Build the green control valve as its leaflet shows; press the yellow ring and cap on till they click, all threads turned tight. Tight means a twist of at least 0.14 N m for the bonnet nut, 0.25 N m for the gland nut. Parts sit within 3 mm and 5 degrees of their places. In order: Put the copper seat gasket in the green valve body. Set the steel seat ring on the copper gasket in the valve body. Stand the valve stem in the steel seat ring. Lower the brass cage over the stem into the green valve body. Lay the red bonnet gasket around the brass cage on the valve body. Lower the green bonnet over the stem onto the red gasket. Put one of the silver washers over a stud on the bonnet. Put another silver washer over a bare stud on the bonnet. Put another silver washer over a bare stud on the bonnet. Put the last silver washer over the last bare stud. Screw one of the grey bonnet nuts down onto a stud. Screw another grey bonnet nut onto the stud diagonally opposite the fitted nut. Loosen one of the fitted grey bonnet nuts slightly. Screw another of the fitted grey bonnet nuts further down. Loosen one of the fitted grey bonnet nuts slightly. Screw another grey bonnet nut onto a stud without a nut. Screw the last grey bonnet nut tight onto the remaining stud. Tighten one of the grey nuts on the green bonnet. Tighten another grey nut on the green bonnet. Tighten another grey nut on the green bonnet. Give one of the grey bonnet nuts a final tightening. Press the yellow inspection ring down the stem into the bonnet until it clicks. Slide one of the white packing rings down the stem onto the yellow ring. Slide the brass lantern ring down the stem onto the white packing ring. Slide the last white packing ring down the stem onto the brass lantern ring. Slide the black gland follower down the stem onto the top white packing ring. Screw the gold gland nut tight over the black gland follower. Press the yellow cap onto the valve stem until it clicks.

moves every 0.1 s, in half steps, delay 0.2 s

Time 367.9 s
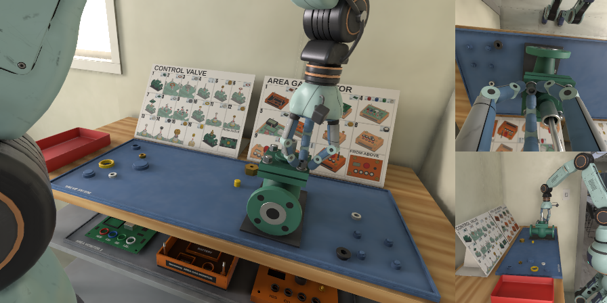C524 R541552363500600500424500565019t500480647i515509647m487507647e479447320

R502500499500566500500t500510496i487492493m512493493
R502500499500592500500
R502500499498600501500
R500498500498600501500
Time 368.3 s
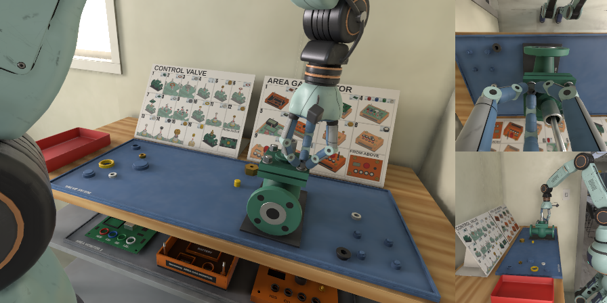C524 R541552363500600501441500581012t500486645i514507646m489506645e479447320

R500498500500588500500t500505498i490495495m508495496
R500500500500556500500t500502499i497499499m503499499
R500500500500520500500t500499500i501501500m499501500
R500500500500484500500t500497500i503502500m497502500
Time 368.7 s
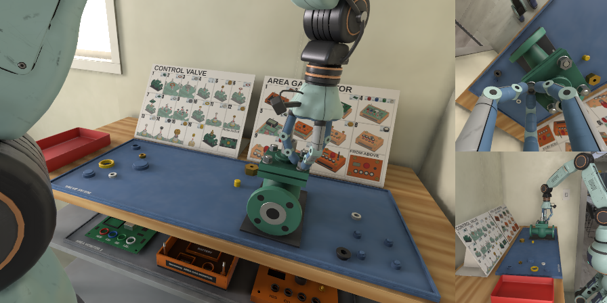C524 R541552363500600501507500600013t500485645i514507646m489506645e479447320

R500500500500454500500t500495500i504503500m496503500
R500500500500426500500
R500500500500404500500t500503501i496499500m502499501
R500500500500396500500t500507501i496498500m502499501
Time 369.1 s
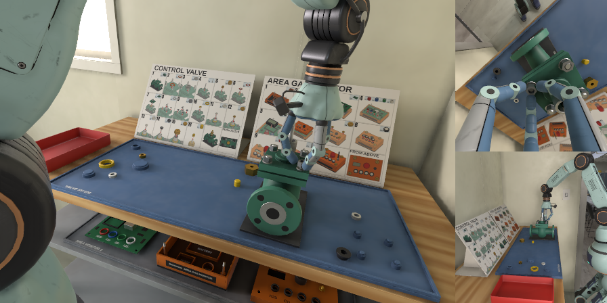C524 R541552363500600500487500599021t500481645i517509646m485508646e479447320

R500500500502400499500t500503501m503498501
R500500500502428499500i499499500m502499500
R500500500500466500500t500503498i494496497m505497497
R500500500500520500500t500508496i490494494m510494494
